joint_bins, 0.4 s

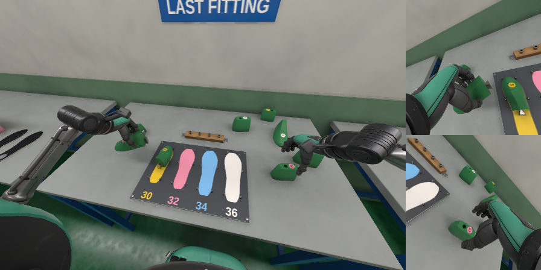R joints 45 74 -48 128 53 -63 41, 448 -228 963, -1 0 -100, 98 22 -1, 80, tips 15 -1 125, 21 94 126, 4 94 126, -13 95 121, -28 96 107. L joints -6 48 18 125 42 -79 38, 440 366 964, 7 -17 -98, -94 -33 -1, 44, tips 15 -17 124, 21 -75 125, 4 -77 125, -13 -76 121, -28 -73 109. Torso joints 296. Base. Camera 116 17 1355, 70 15 -69, 19 -98 -1

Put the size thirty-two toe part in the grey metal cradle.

128 128 128 128 128 128 128 213 128 128 128 128 128 128 128 128 128 128 128 128 128 128 128 161 145 95 103 198 144 34 78 128 128 128 128 128 128 128 128 128 128 128 128 128 128 128 128 128 128 128
